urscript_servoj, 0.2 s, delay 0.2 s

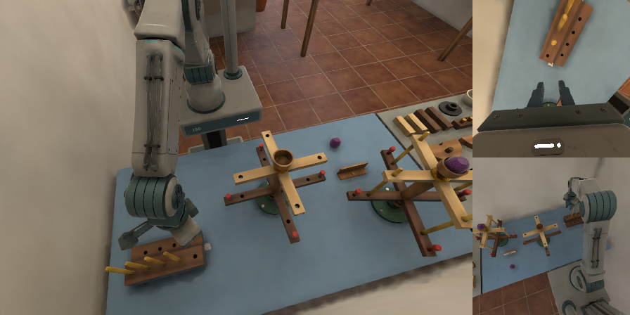R joints 5 34 -12 88 7 59 43, 607 -124 264, 0 -1 -100, -87 -49 0, 30. Torso joints 550. Base. Camera 767 -11 799, -53 9 -84, 24 97 -5
servoj([0.0817, 0.5921, -0.2035, 1.5334, 0.1240, 1.0241, 0.7474])
rq_move(186)
set_torso([0.550])
set_base([0.000, 0.000, 0.0000])

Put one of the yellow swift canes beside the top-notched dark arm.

servoj([0.2347, 0.7258, -0.1451, 1.3709, 0.1042, 1.0422, 0.4184])
